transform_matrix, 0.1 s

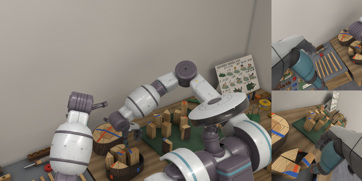R 600 121 182, 0 -2 -100, 27 -96 1, 58, tips 21 19 153, 30 97 155, 6 98 155. L 433 476 515, 0 0 -100, -100 0 0, 119, tips 21 14 152, 30 -130 154, 6 -130 154. Base. Camera -606 812 1368, 73 -44 -52, -52 -85 -1
right matrix: 0.962 0.273 -0.004 0.600 0.273 -0.962 -0.016 0.121 -0.009 0.014 -1.000 0.182; gripper: 0.058; thumb: 0.021 0.019 0.153; index: 0.030 0.097 0.155; middle: 0.006 0.098 0.155
left matrix: 0.000 -1.000 -0.002 0.433 -1.000 0.000 0.001 0.476 -0.001 0.002 -1.000 0.515; gripper: 0.119; thumb: 0.021 0.014 0.152; index: 0.030 -0.130 0.154; middle: 0.006 -0.130 0.154
base: 0.000 0.000 0.000

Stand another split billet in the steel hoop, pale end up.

right matrix: 0.982 0.188 -0.001 0.602 0.188 -0.982 -0.018 0.115 -0.004 0.018 -1.000 0.168; gripper: 0.072; thumb: 0.021 0.012 0.153; index: 0.030 0.104 0.155; middle: 0.006 0.104 0.155
left matrix: 0.000 -1.000 -0.002 0.433 -1.000 0.000 0.000 0.476 0.000 0.002 -1.000 0.516
